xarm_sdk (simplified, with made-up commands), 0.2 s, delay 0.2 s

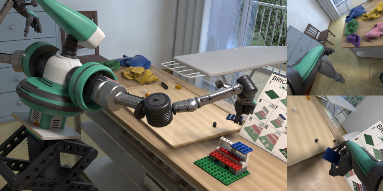R 508 -623 105, 1 6 -100, 93 36 3, 27, tips 16 19 107, 16 76 108, 6 45 63, -10 43 56, -22 41 51. L 196 471 289, -2 0 -100, -90 -43 2, 96, tips 15 12 123, 21 -106 124, 4 -106 125, -13 -107 122, -28 -104 102. Base. Camera -658 -1230 719, 66 65 -39, 72 -70 5
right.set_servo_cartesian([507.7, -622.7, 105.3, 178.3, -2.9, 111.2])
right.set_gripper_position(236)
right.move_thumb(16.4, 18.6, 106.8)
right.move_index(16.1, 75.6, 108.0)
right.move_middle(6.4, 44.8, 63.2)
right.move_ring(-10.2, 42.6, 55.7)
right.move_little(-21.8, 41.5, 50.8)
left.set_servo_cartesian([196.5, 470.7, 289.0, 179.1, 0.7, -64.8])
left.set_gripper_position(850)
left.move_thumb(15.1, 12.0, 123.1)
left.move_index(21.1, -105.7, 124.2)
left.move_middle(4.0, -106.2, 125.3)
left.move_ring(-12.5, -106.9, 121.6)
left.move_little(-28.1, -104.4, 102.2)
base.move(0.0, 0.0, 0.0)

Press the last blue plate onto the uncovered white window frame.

right.set_servo_cartesian([427.3, -667.1, 114.7, 177.7, -4.4, 94.6])
right.set_gripper_position(102)
right.move_thumb(16.9, 25.3, 105.4)
right.move_index(17.2, 68.6, 105.8)
right.move_middle(6.4, 44.9, 63.1)
right.move_ring(-10.3, 42.8, 55.4)
right.move_little(-21.4, 41.5, 50.7)
left.set_servo_cartesian([196.2, 470.7, 289.1, 179.1, 0.7, -64.8])
base.move(0.1, 0.1, 0.0)
